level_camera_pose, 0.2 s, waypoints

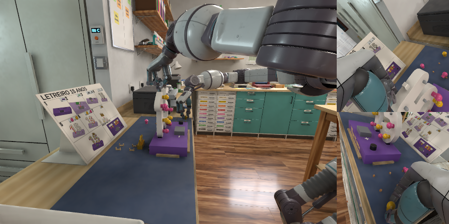R 111 313 1029, 11 98 -16, -79 -1 -61, 7, tips 21 38 153, 24 77 155, 8 54 93. L -46 105 751, -1 100 0, 85 1 -53, 0, tips 29 -55 100, 27 -53 151, 8 -55 93. Base. Camera 354, 0 27 96, 100 0 0
R528578507511598484421499439007t500500500i500500500m500500500 L488526438499600500585501447000t500500500i500500500m500500500 B500500500

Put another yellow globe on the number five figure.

R529573506511598484421499438000t501516495i502485495m500500491 L489526438499600500584501446000t500499500i501506497
